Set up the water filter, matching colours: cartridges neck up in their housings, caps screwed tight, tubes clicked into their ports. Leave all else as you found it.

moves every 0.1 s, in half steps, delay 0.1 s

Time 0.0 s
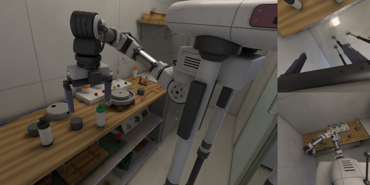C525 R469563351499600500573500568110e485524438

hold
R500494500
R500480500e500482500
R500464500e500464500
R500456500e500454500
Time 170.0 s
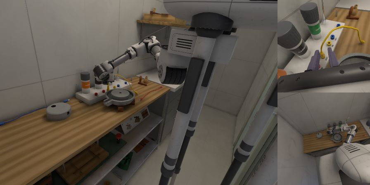C525 R457600501507561579598483505025e528524493

R558506521461460449500e574456497
R558506521459456451500e576474497
R556506521459454453500e578490499
R556508521459452457500e582516503
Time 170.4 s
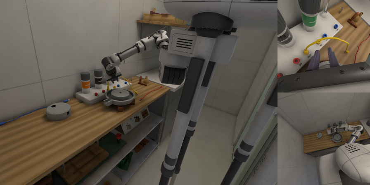C525 R469601505512577562580456540025e543518492

R556510519459448461500e580520501
R558512521457446465500e572508495
R558516519457444467500
R558518519457442471500
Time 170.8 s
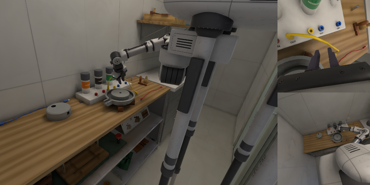C525 R481603509515589543547455576025e558520491

R556522519456440475500
R558524521456440479500
R558524519456440481500
R552522515460444485500e530518495
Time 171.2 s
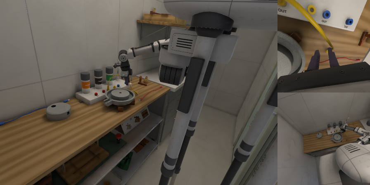C525 R492607513518596521504478597025e568523490

R542518513466452489500e518516498
R530512509476466492500e514510498
hold
R504502502
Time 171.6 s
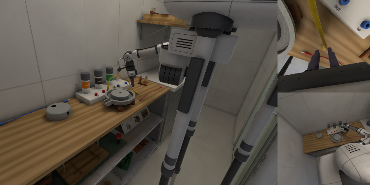C525 R500610515521598506476499597025e571526489

R500500500500500500500
R500500500
hold
R500502500
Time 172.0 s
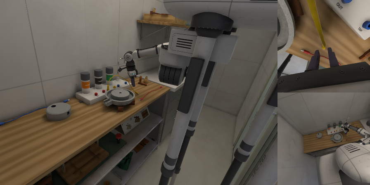C525 R500611516521598506474500597025e571526489

R506512500500500502500
R516524502500502504500
R526538504498502506500
R530546503498502508500
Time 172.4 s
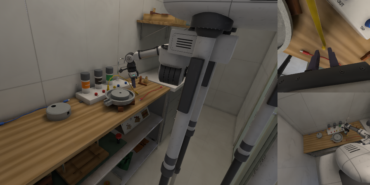C525 R502614516520598505475500597025e573527489

R528548503498502508500
R520544504500502506500e524524494
R510540502e506518500
R504534500e500514502
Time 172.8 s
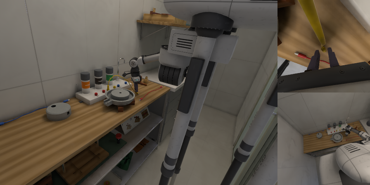C525 R507623517515599504476500597025e579533488

R500522500e498508502
R500514500
hold
hold
